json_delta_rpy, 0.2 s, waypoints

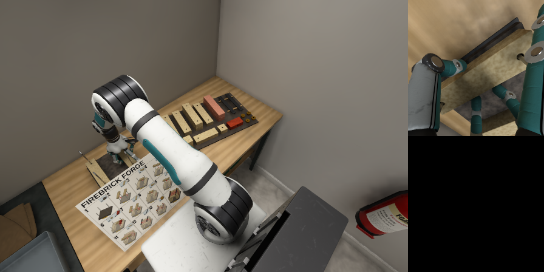R 657 73 60, 0 0 -100, 1 100 0, 57, tips 0 -36 146, 111 -37 131, 21 30 146, -21 30 146, -112 -37 130. Base. Camera -3 135 899, 43 -43 -80, -70 -71 0

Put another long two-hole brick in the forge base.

{"arm": {"position": {"x": -2.6, "y": -26.4, "z": 24.1}, "rotation": {"roll": -0.1, "pitch": 0.0, "yaw": -8.0}, "grip": 0.37, "thumb": {"thumb_x": 0.0, "thumb_y": -0.3, "thumb_z": 0.8}, "index": {"index_x": 2.6, "index_y": -0.4, "index_z": -2.6}, "middle": {"middle_x": 1.0, "middle_y": 0.0, "middle_z": 0.0}, "ring": {"ring_x": -0.6, "ring_y": -0.3, "ring_z": 0.7}, "little": {"little_x": -0.3, "little_y": 0.0, "little_z": -0.3}}, "base": {"forward": -0.2, "left": 0.1, "turn_left": 0.0}}
